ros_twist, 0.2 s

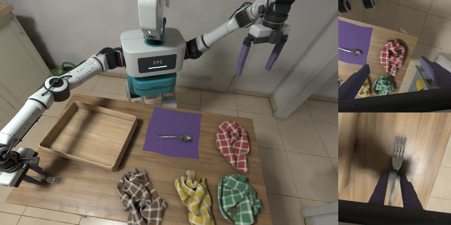R 535 -603 12, 0 0 -100, 93 -37 0, 29. L 433 331 369, 15 0 -99, 0 100 0, 128. Base. Camera 870 -168 800, -56 20 -80, 26 96 6

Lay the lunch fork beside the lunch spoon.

right_twist: {linear: {x: -0.002, y: -0.001, z: 0.000}, angular: {x: 0.00, y: 0.00, z: 0.00}}
right_gripper: {position: 0.027}
left_twist: {linear: {x: 0.000, y: 0.000, z: 0.000}, angular: {x: 0.00, y: 0.00, z: 0.00}}
left_gripper: {position: 0.128}
cmd_vel: {linear: {x: 0.000, y: 0.000}, angular: {z: 0.00}}
